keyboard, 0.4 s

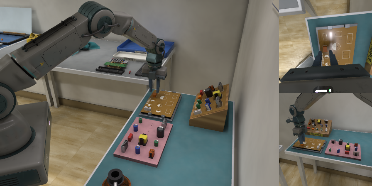R 65 551 1003, 1 100 1, 94 0 -34, 24. Camera 616, -1 49 87, 100 2 0

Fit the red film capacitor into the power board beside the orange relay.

> a30 r9 s84
